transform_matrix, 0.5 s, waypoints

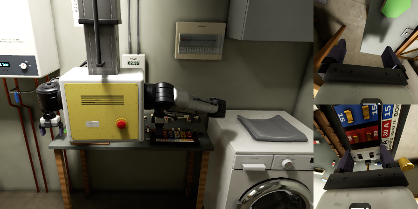R 338 -247 58, 0 0 -100, -100 4 0, 68. L 327 394 55, 0 0 -100, 0 -100 0, 94. Base. Camera -829 -147 698, 93 -7 -37, -6 -100 2
right matrix: -0.042 -0.999 0.001 0.338 -0.999 0.042 -0.003 -0.247 0.003 -0.001 -1.000 0.058; gripper: 0.068
left matrix: 1.000 -0.001 0.000 0.327 -0.001 -1.000 0.000 0.394 0.000 0.000 -1.000 0.055; gripper: 0.094
base: 0.000 0.000 0.000

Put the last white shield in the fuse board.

right matrix: -0.039 -0.999 0.002 0.338 -0.999 0.039 -0.004 -0.247 0.004 -0.002 -1.000 0.047; gripper: 0.064
left matrix: 1.000 -0.001 0.000 0.327 -0.001 -1.000 0.001 0.394 0.000 -0.001 -1.000 0.055
